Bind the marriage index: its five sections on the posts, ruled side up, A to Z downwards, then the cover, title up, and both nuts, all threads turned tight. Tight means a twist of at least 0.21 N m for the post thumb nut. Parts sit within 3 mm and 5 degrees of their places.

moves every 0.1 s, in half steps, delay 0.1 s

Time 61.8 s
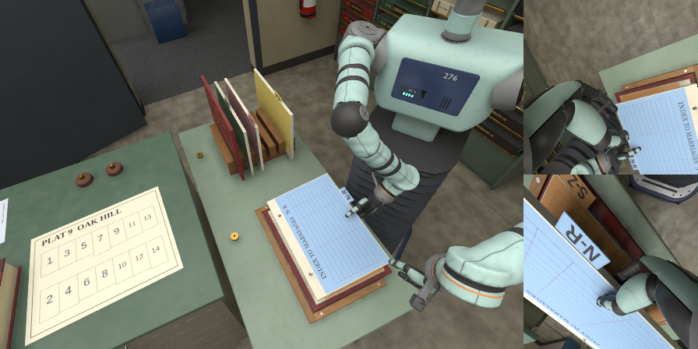C551 R553705364410511459511599504005t513532604i518548606m505550606e546621388 L561657304452562562437426525030t512482604i517440605m503440605e634604318

R506526507506502484500t502509497i500494498m499496498
R512516507509502479500t500499500i500500499m501500500
R516508508510502475500t500498500i500500499m501501500
R516504508512502472500t500497500i499500499m501501499
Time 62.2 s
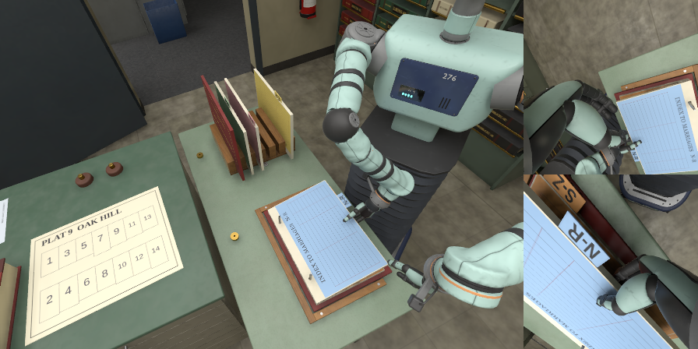C551 R553713364411523461522597509007t514531604i518551606m504551606e541626390 L560657304452562562437426525030t512482604i517440605m503440605e634603318

R515500509512502472500t500497500i499500500m500501499
R515500509512502472500t500494500i500503500m500504499
R516502508510500475500t500493500i500504499m499505498
R519500510507500480500i500503498m499504498
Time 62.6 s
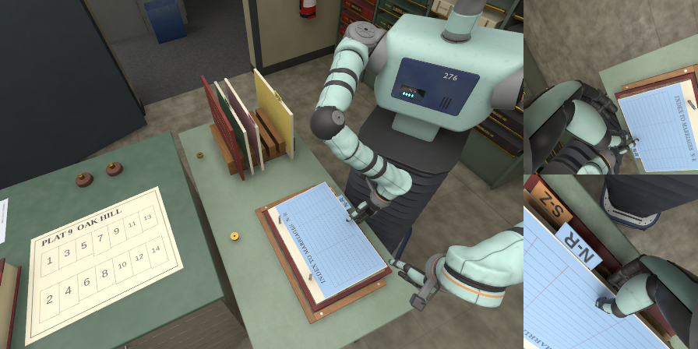C551 R557715366418545466542589517015t513528604i517555606m505555607e532627394 L561657304452562562437426525030t512482604i517440605m503440605e634604318

R521496509506500482500t499497500m499502498
R521492511506500484500m498500499
R519482510506500484500i500499500m499498500
R515472509506500484500i500499501
